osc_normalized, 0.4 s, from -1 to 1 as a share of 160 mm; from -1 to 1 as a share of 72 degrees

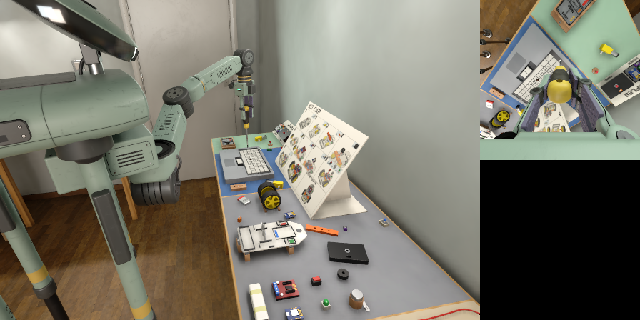R 734 370 197, 0 0 -100, 91 41 0, 31. Base. Camera 125 -665 555, 43 79 -44, 86 -50 -5

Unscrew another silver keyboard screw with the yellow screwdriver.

[0.008, 0.009, -0.001, -0.003, 0.002, -0.701, 0.64, 0.000, 0.000, 0.000]
